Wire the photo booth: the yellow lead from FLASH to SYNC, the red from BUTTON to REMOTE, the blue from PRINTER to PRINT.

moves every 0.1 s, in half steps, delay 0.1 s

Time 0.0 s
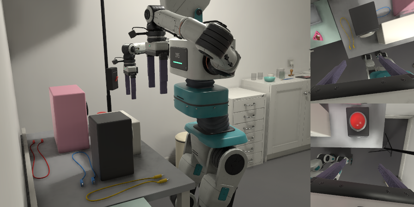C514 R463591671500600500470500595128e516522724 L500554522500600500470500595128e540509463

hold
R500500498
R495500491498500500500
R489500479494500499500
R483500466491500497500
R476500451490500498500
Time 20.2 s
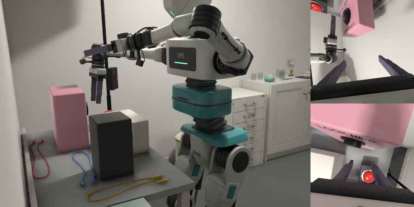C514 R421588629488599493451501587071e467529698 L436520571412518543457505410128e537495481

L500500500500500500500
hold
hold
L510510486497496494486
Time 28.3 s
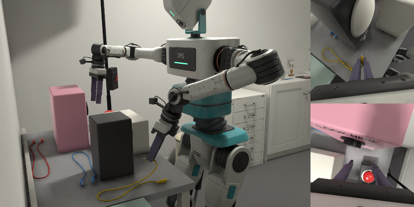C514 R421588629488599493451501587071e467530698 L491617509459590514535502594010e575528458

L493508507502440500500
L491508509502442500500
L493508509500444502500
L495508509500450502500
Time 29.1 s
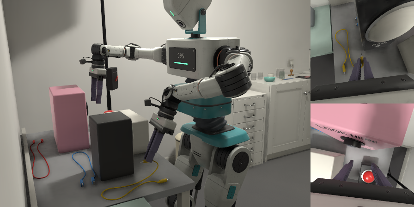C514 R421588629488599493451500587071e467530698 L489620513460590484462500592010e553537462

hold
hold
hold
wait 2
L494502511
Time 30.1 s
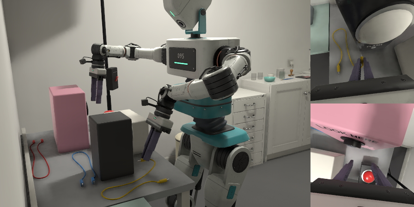C514 R421588629488599493451500587071e467530698 L485621519461590482459500591010e546539466

L477506544e450510530
L477506536e458508529
L480504525e471506521
L482502515e482502513
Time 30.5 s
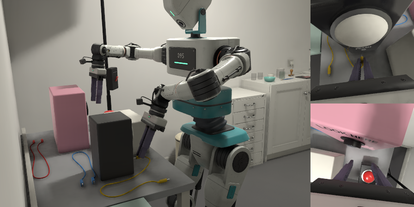C514 R421588629488599493451500587071e467530698 L480622528461590482459500591010e535542472

L483500507
L484498499
L487498496
L489500494
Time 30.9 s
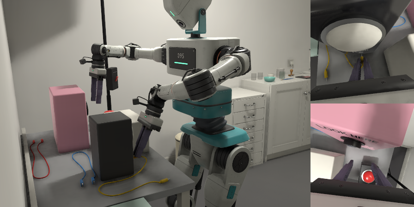C514 R421588629488599493451501587071e467530698 L477622529461590482459500591010e532542474

L489500494
L489500496
L490500498
L491500497
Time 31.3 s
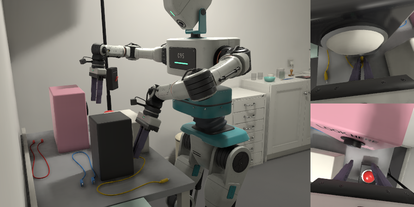C514 R421588629488599493451501587071e467530698 L475622528461591482459500591010e532542474

hold
hold
L489500496
L483500493
L480498491
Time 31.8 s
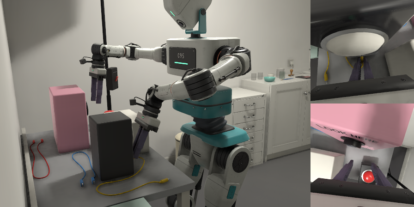C514 R421588629488599493451501587071e467530698 L474622528462591483459500591010e532542474

L478498491
L478498491
hold
hold
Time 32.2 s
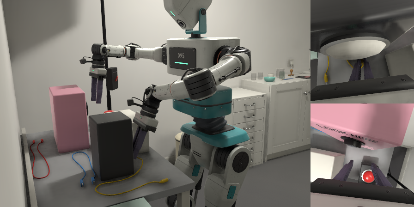C514 R421587629488599493451500587071e467530698 L473622527463591483459500591010e532542474

L491498497
L496498501
L500498502
L505498503
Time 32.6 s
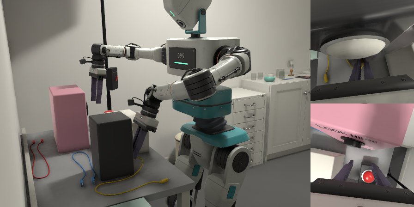C514 R421588629488599493451501587071e467530698 L473622527462591482458500591010e532542474

hold
L505500503
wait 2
L503500504500500500522
L498500502
hold
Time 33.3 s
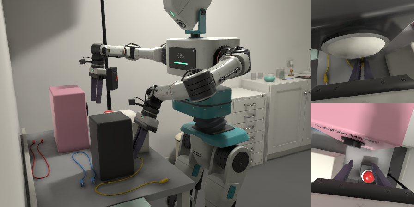C514 R421588629488599493451501587071e467530698 L473622527460590482458500591010e532542474

L500496502
L507482503
L517466503500504500500e507474491
L528454496500516500500
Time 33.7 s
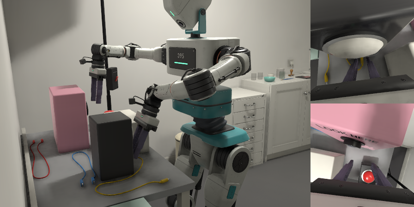C514 R421588629488599493451501587071e467530698 L474620528460590482459500591032e532541474

L538454482500530500500
L535474466500544500500
L529496455500554500500
L527508451500558500500
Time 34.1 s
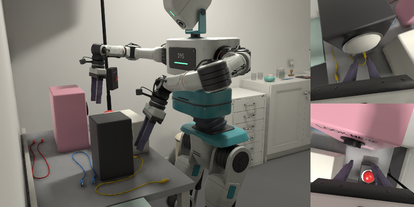C514 R421588629488599493451501587071e467530698 L480611524457590491479500598032e545534466

L527508451500560500500e609478471
L525508456500560498500
L522506462500560500500
L521506468500560500500
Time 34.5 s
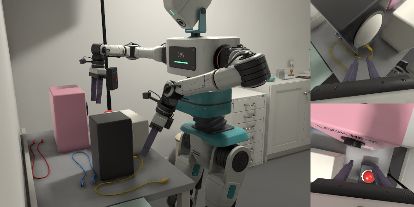C514 R421587629488599493451501587071e467529698 L486613513458590511524500597032e569529459

L520504473498560500500
L517504477498560500500
L517504481500560500500
L518504483500560500500
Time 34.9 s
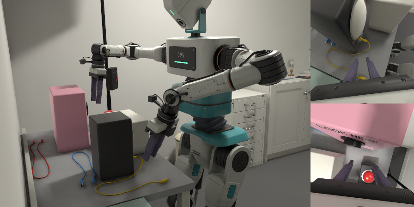C514 R421588629488599493451501587071e467529698 L491614507466590528564500577032e578528458

L516504487500560500500
L513504490498562500500
L515504490498562500500
Re502500500 L514504488500560500500e462500502
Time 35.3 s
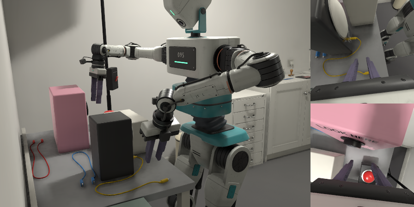C514 R421588629488599493451501587071e467529698 L494615504482590540592500540032e575530458

L514504488500560500500
L514502486500560500500
L514502486500558500500
L514504484498558500500
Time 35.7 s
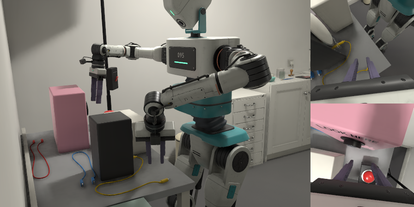C514 R421588629488599493451500587071e467529698 L497615501502590544600500495032e566531459

L514504484498560500500e455498509
L516504483500560500500e455496511
L513502482500558500500e459496510
L511502482500556500500
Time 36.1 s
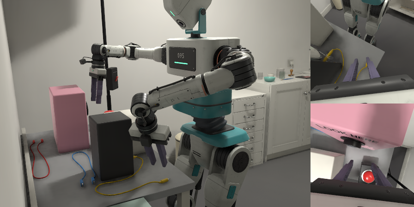C514 R421588629488599493451500587071e467529698 L500616497521590539588500452032e557531461

L509502482500552500500
L508502487498540500500
L507502491498526500500
L503502495500516500500
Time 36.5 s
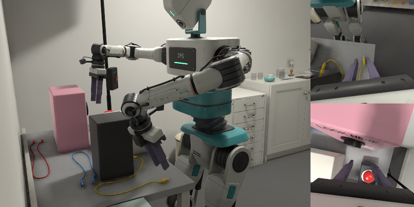C514 R420588629488599493451501587071e467529698 L503617494534590528563500423032e550532463

L502502498500508500500
hold
L500500500
hold
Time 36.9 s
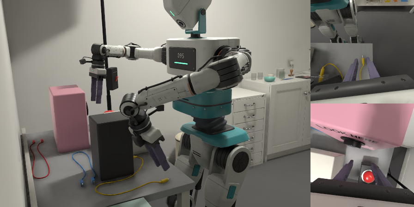C514 R421588629488599493451501587071e467529698 L503617493536590525557500418032e549532464

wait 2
L502516500
L502532502500502500500
L502544502
L500546502500502502500
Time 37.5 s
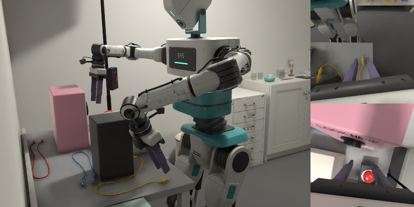C514 R421588629488599493451501587071e467529698 L503620493536590525557500418032e548533464

L500540502e492512503
Re500500500 L500532500
L500520500498500500500
L500510500
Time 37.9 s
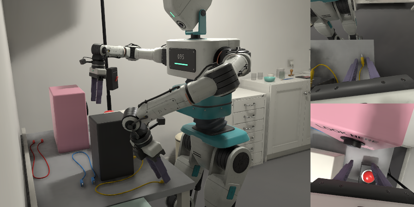C514 R421588629488599493451501587071e467530698 L503629493536590525556501417032e546537465

L500506500500500500500
hold
hold
L500498500500500500468
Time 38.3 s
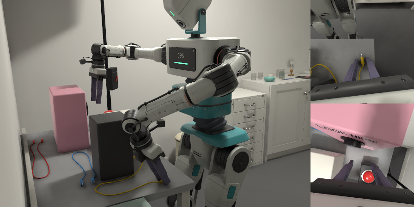C514 R421588629488599493451501587071e467529698 L503631493536590525556500417032e546537465

hold
L500500500
hold
hold
hold
